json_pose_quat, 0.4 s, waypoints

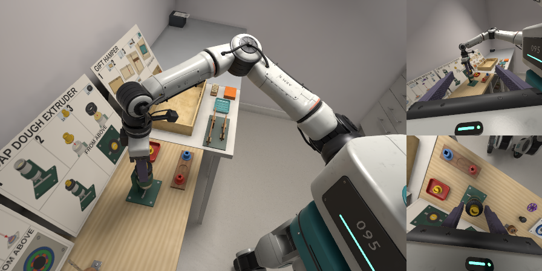R 534 -328 146, 0 0 -100, 0 100 0, 63. L 347 102 348, 22 -97 -7, -97 -21 -10, 128. Base. Camera 497 73 721, -21 -65 -73, -98 19 12
{"right": {"position": [0.534, -0.328, 0.146], "rotation": [0.001, -0.001, 1.000, -0.001], "gripper": 0.063}, "left": {"position": [0.347, 0.102, 0.348], "rotation": [0.399, 0.547, -0.485, 0.554], "gripper": 0.128}, "base": [0.000, 0.000, 0.000]}

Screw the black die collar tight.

{"right": {"position": [0.534, -0.328, 0.145], "rotation": [0.002, 0.002, 1.000, -0.001], "gripper": 0.017}, "left": {"position": [0.347, 0.101, 0.348]}}
